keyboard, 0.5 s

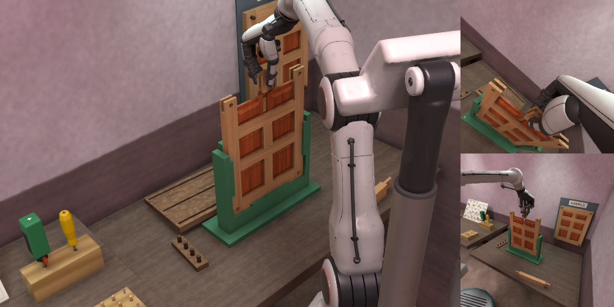R 57 668 1378, 8 100 4, -70 3 71, 18, tips 22 48 179, 30 88 180, 6 86 180, -14 57 94, -30 56 85. Base. Camera 1133, -3 55 83, 100 5 0

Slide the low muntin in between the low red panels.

> f17 x15
